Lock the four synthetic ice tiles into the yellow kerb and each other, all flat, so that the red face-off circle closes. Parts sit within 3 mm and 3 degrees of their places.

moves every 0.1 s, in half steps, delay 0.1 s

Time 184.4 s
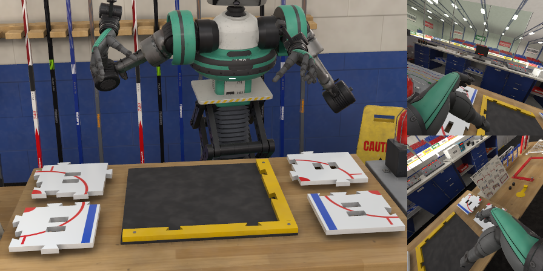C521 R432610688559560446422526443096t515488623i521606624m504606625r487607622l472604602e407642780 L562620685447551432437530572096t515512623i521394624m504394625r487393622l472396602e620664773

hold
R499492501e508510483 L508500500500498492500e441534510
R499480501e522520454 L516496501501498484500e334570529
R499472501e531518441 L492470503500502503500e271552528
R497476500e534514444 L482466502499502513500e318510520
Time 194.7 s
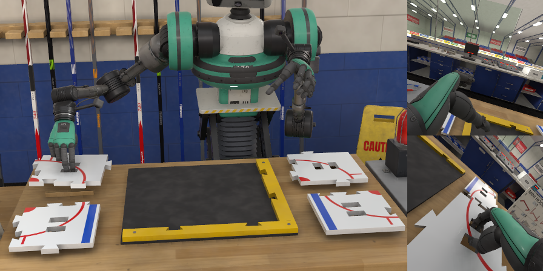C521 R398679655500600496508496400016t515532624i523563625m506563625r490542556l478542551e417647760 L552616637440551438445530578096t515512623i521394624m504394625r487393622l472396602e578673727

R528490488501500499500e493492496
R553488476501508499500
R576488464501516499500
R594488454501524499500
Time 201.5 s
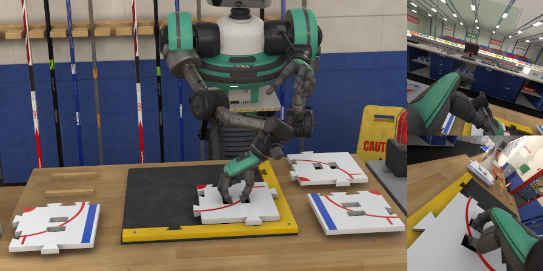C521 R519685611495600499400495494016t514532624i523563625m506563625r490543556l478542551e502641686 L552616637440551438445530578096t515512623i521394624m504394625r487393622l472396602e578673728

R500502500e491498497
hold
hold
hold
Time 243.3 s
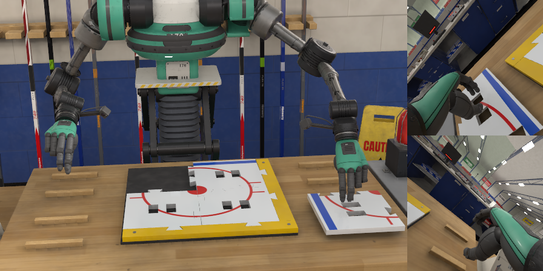C521 R407657605495586450511450414067t515506624i524588625m506588625r490540566l479539559e379636730 L590677600505600497502502600026t515473625i524433625m506432625r490460566l479461559e586611707

L517520502497490506500
L506514500
L500506500500500500500
hold
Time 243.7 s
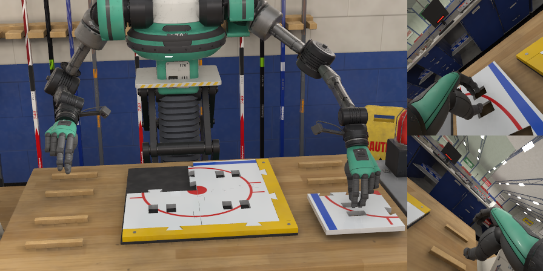C521 R407657605495586450511450414067t515506624i524588625m506588625r490540566l479539559e379636730 L595681601500600496492504600026t515473625i524433625m506432625r490460566l479461559e585612707

hold
L499508499500500497500
L497516497
L497520500
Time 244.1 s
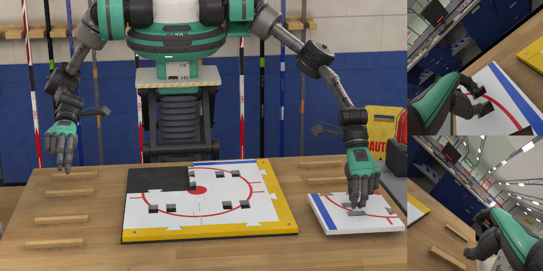C521 R407657605495586450511450414067t515506624i524588625m506588625r490540566l479539559e379636730 L595682601500600496493504600026t515473625i524433625m506432625r490460566l479461559e585613707

L500520500
L500518500
L500514500t500498500i500502500m500502500
L500510500t501494498m500503499
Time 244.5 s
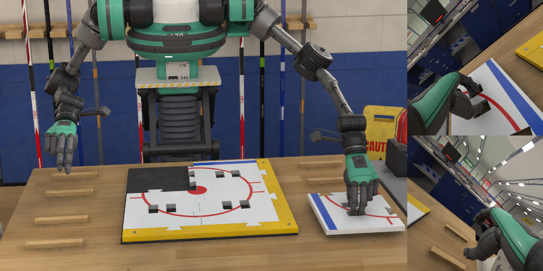C521 R407657605495586450511450414067t515506624i524588625m506588625r490540566l479539559e379636730 L595687601501600496493504600026t515473625i524433625m506432625r490460566l479461559e583614706

Lt500499500m500502500
hold
L500500500i500502500m500502500
Lt500501500i500505500m500505500
hold
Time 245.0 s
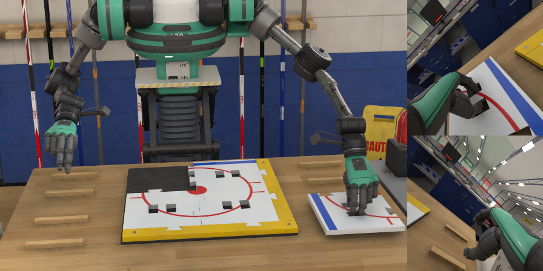C521 R407657605495586450511450414067t515506624i524588625m506588625r490540566l479539559e379636730 L595688601501600496493504600022t515472625i524435625m506435625r490460566l479461559e582615705

Lt500498500i500501500m500500499
Lt501486497i499504498m500503498r500500499l500500499
Lt503474492i498509497m499508496r500500497l500500497
Lt504469487i498514494m499513494
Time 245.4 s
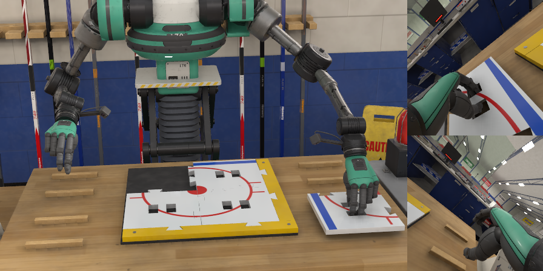C521 R407657605495586450511450414067t515506624i524588625m506588625r490540566l479539559e379636730 L595688601501600496493504600019t515471625i524438625m506437625r490460566l479461559e582615705

Lt503471488r500500497
Lt503471488i498516494m500515494r500500497l501499498
L499494499l501499498
L500488500r500500497l501499498
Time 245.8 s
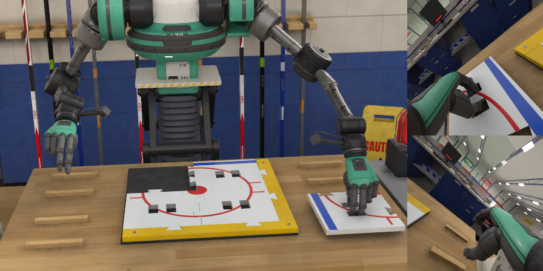C521 R407657605495586450511450414067t515506624i524588625m506588625r490540566l479539559e379636730 L595688601501600496493504600016t515469624i524438625m506437625r490460561l479460556e582615705

L500478500r500499497l500500498
L500470500
L499468501r500499498l500500498
L499466501
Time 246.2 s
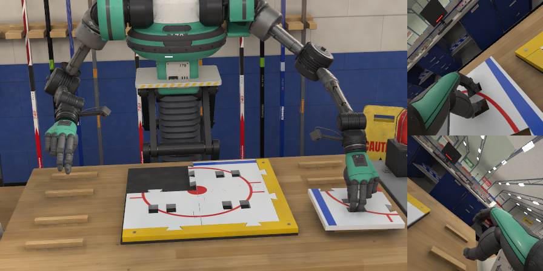C521 R407657605495586450511450414067t515506624i524588625m506588625r490540566l479539559e379636730 L595684601501600496493504600016t515469624i524438625m507438625r490459558l479460553e584614706

L500470500
L500476500r500499499l500499499
hold
hold
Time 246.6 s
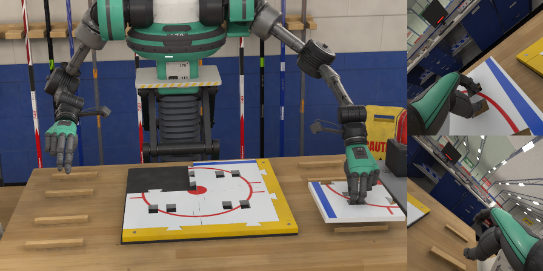C521 R407657605495586450511450414067t515506624i524588625m506588625r490540566l479539559e379636730 L595680601501600496493504600016t515469624i524438625m507438625r490459557l478459552e586612707

Li498515495r499499499
hold
L499494501
L493492504
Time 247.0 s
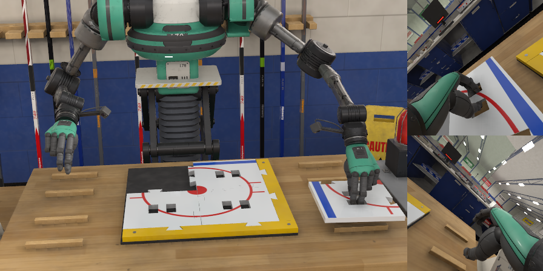C521 R407657605495586450511450414067t515506624i524588625m506588625r490540566l479539559e379636730 L595680601501600496493504600016t515469624i524438625m507437625r490458556l478458551e586612708

L480492509499502499500
L457490517500506497500
L430486524500512497500
L406486529499522499500e516496524
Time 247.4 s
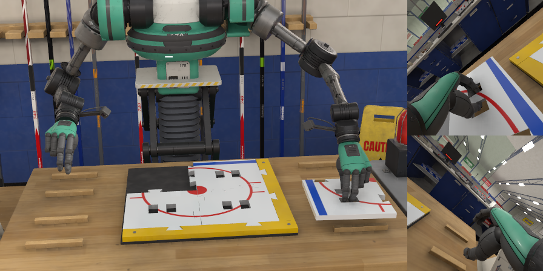C521 R407657605495586450511450414067t515506624i524588625m506588625r490540566l479539559e379636730 L588678603502600496496504600016t515469624i524438625m507437625r490458556l478458551e587612710

L393490531500532500500e512496520
L388494531501536499500e506500511
L385496531500538500500e500504506
L388496531500540500500e497506500
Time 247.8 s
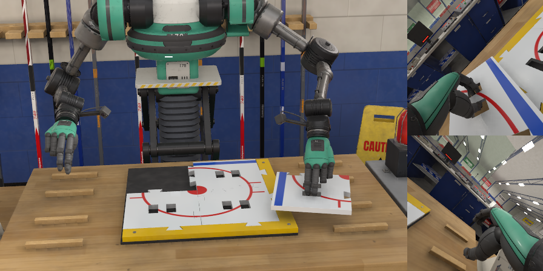C521 R407657605495586450511450414067t515506624i524588625m506588625r490540566l479539559e379636730 L565677610502600495519504598016t515469624i524438625m507437625r490458556l478458551e589612715

L389496532500540500500e494506497
L390498536501540501500e493508493
L391496539501538501500e491508492
L392498543500538500500
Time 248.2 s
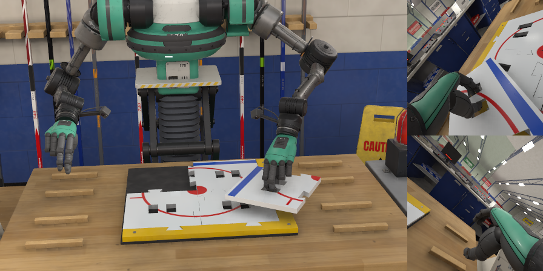C521 R407657605495586450511450414067t515506624i524588625m506588625r490540566l479539559e379636730 L541677617500600495547504588016t515469624i524438625m507437625r490458556l478458551e588613715

L395496546500540500500t504471488m498515493r500499499
L396498550501538501500
L396498553501538501500
L397498556501538501500
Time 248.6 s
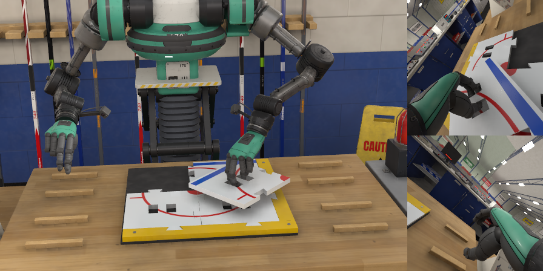C521 R407657605495586450511450414067t515506624i524588625m506588625r490540566l479539559e379636730 L518677627499600496570504572016t515469624i524438625m506438625r490457556l478458551e586616713

L399496559500538500500
L399496562500538500500
L401498563501536501500
L401500563501536501500
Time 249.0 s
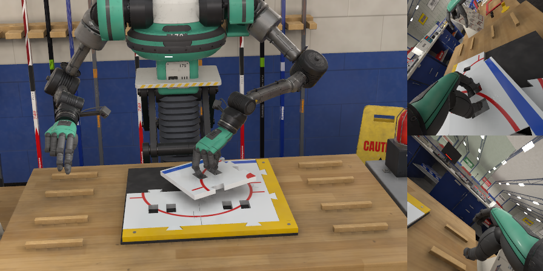C521 R407657605495586450511450414067t515506624i524588625m506588625r490540566l479539559e379636730 L496677640498600496587504549016t515469624i524438625m506438625r490457556l478458551e580620709

L402502562503538500500
L406506557500536500500
L412510551500534500500
L426516543501528501500
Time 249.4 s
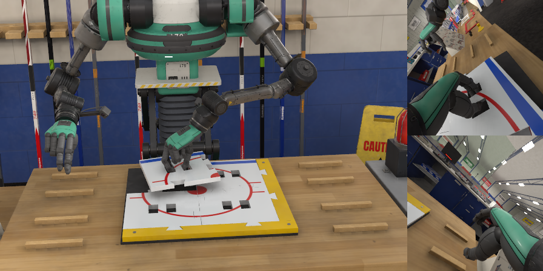C521 R407657605495586450511450414067t515506624i524588625m506588625r490540566l479539559e379636730 L475679653497600498597503524016t515469624i524438625m506438625r490457556l478458551e571625704

L443516531501522501500
L469516518500512500500e479504488
L490512507500506500500
L499506501
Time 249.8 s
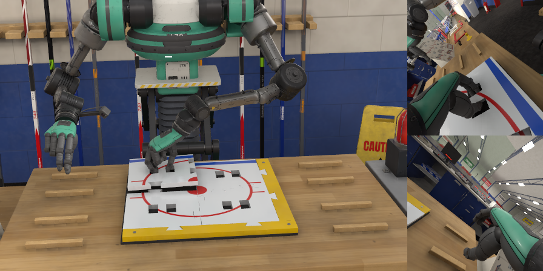C521 R407657605495586450511450414067t515506624i524588625m506588625r490540566l479539559e379636730 L465683659497600499599503510016t515469624i524438625m506438625r490457556l478458551e563628700

L500498500
hold
hold
L500498500500502503500
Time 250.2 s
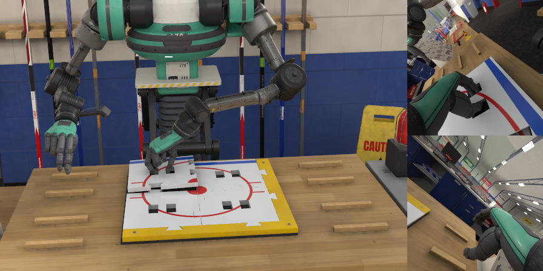C521 R407657605495586450511450414067t515506624i524588625m506588625r490540566l479539559e379636730 L465684659497600499600503509016t515469624i524438625m506438625r490457556l478458551e563628700

L500500497500502506500
L500500497500502506500
hold
hold
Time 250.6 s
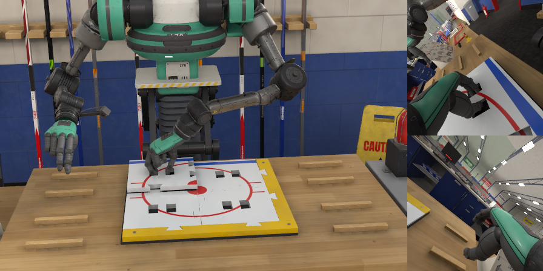C521 R407657605495586450511450414067t515506624i524588625m506588625r490540566l479539559e379636730 L465684659494600499600506508016t515469624i524438625m506438625r490457556l478458551e563628701

L499498501501500501500
hold
L499496501
hold
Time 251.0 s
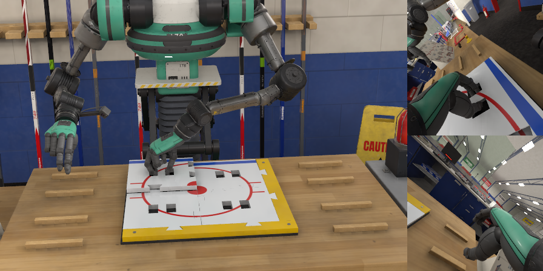C521 R407657605495586450511450414067t515506624i524588625m506588625r490540566l479539559e379636730 L465685659493600500599507508016t515469624i524438625m506438625r490457556l478458551e563629701

hold
hold
L500498503501502501500
hold
L500500500
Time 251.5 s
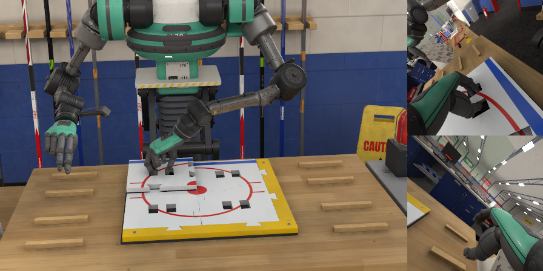C521 R407657605495586450511450414067t515506624i524588625m506588625r490540566l479539559e379636730 L465685659493600500599507507016t515469624i524438625m506438625r490457556l478458551e563629701

L500502500
L500502500
L501502501
Lt502471488
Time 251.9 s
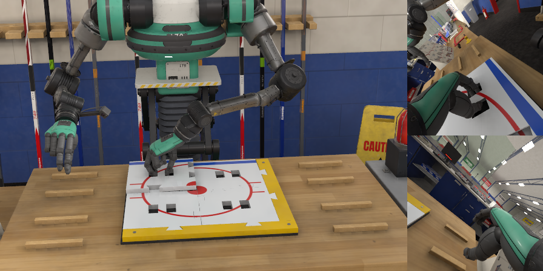C521 R407657605495586450511450414067t515506624i524588625m506588625r490540566l479539559e379636730 L464685659492600501599508507016t515469624i524438625m506438625r490457556l478458551e563629701

hold
L500498500
hold
L500496500499500501500
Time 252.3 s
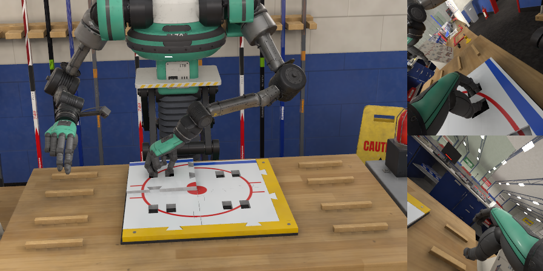C521 R407657605495586450511450414067t515506624i524588625m506588625r490540566l479539559e379636730 L465686659493600501600507507016t515469624i524438625m506438625r490457556l478458551e563629701

hold
L500496500499500501500
hold
hold
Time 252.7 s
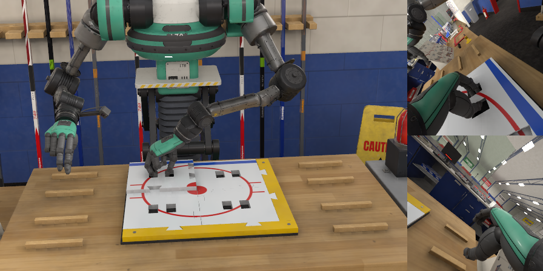C521 R407657605495586450511450414067t515506624i524588625m506588625r490540566l479539559e379636730 L465686659492600500599508507016t515469624i524438625m506438625r490457556l478458551e563629701

L500496503
hold
hold
L500496500
